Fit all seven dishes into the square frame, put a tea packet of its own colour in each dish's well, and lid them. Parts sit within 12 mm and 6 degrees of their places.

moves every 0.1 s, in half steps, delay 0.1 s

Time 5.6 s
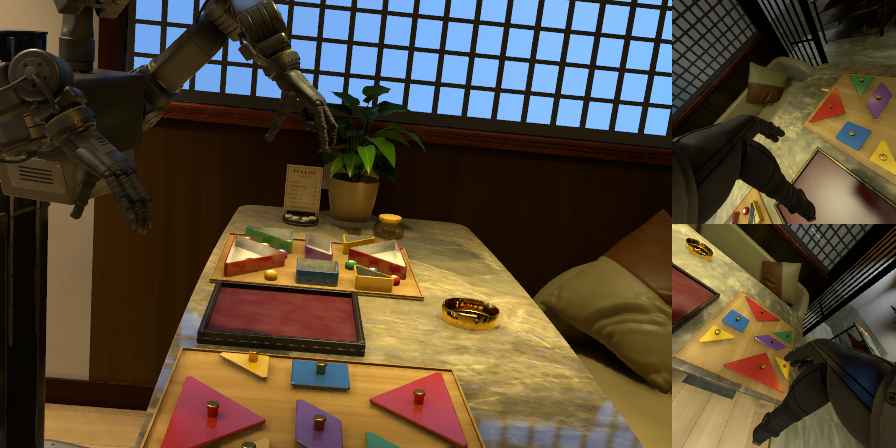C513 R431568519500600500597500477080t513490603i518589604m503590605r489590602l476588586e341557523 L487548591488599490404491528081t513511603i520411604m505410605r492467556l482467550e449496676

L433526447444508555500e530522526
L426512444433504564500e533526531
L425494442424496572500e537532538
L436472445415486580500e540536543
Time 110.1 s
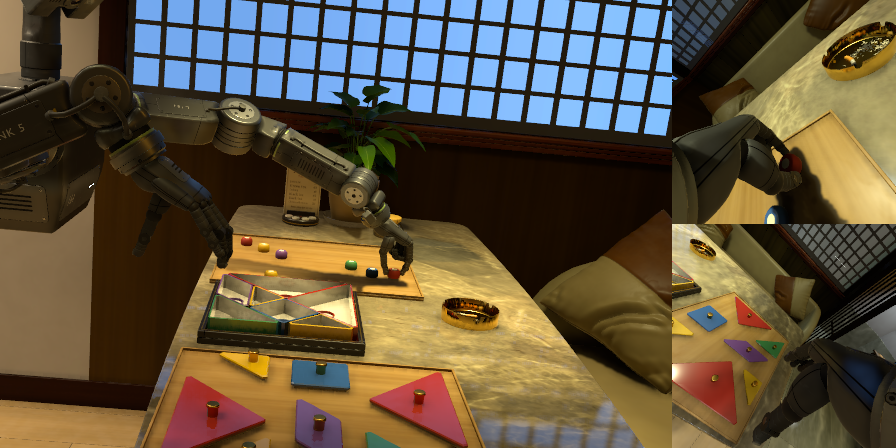C513 R461568486500600500600500502080t513490603i518589604m503590605r489590602l476588586e373557467 L545621680500600500402500480014t512480605i512444606m505463556r492467551l482467546e451553686

L462438437500506500500
L443456406500508500500t501494499i501507499m500500501e482454528
L431478383500510500500t501493498i501508498e484464519
L426490374500510500500t501492498i501509498m500499500r500499499e491472508
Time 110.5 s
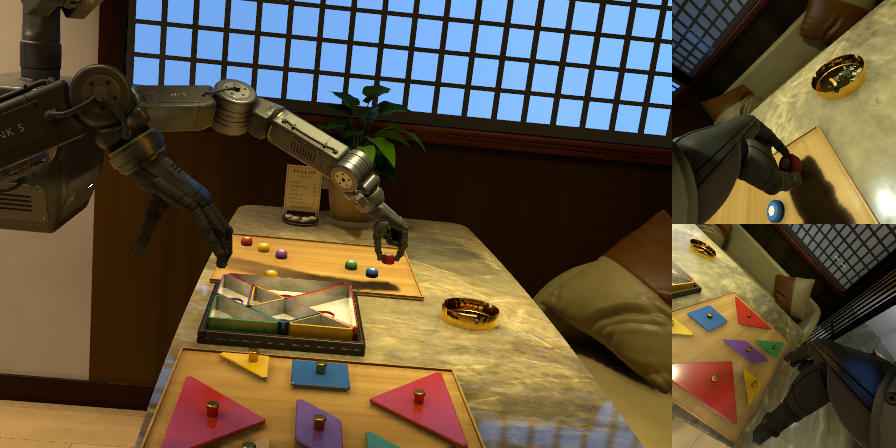C513 R460568486500600500600500502080t513490603i518589604m503590605r489590602l476588586e373557467 L537613667500600500401500483014t513480605i512444606m505464556r492466550l482466546e448544690

L424496371498510501500t501491498m500499499l500500499e502472492
L424498371498510501500t501490498i502510497m500499498
L424500371498510501500m500500498r500499498l500499498
L424502371498510501500m500500498
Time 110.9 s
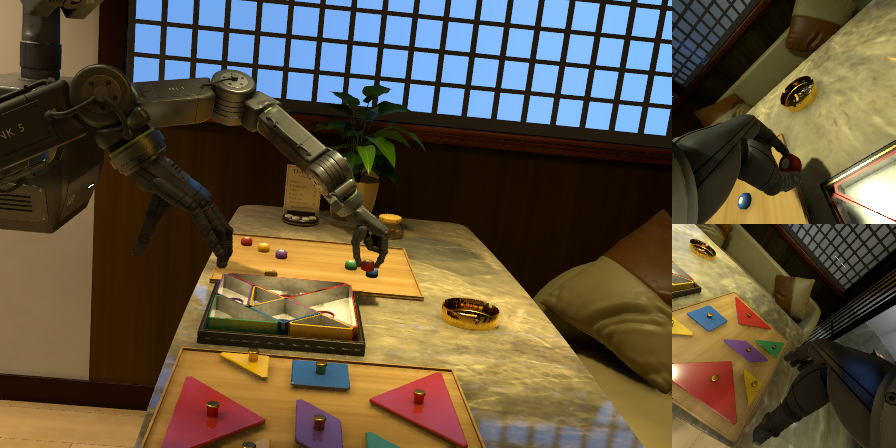C513 R460568486500600500600500502080t513490603i518589604m503590605r489590602l476588586e373557467 L525612645501600500401501489014t513480604i513444605m505463554r492465549l482465544e448540689

L425502370498510501500e522490459
L426504374501510502500e525492449
L433510386501510502500e526496447
L441516403e524504450
